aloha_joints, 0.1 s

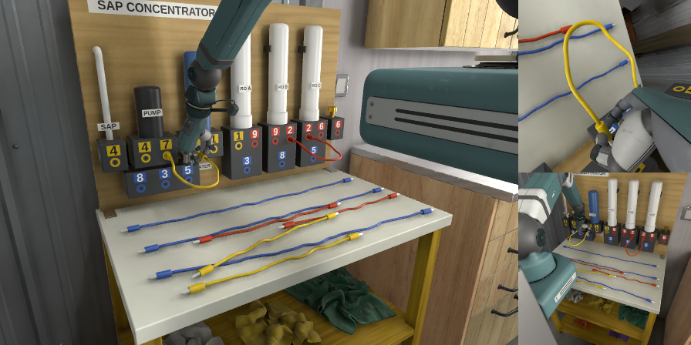R joints -16 67 69 23 -90, 710 157 145, 44 -50 -75, -3 82 -57, 2, tips 18 34 105, 18 58 107, 7 45 62. Torso joints 877. Camera -136 478 404, 82 -48 -32, -51 -86 1
[-0.288, 1.165, 1.209, 0.409, -1.576, 0.02, 0.018, 0.034, 0.105, 0.018, 0.058, 0.107, 0.007, 0.045, 0.062, 0.877]

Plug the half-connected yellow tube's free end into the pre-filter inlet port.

[-0.287, 1.176, 1.186, 0.421, -1.577, 0.00, 0.018, 0.040, 0.103, 0.019, 0.051, 0.103, 0.007, 0.045, 0.062, 0.877]
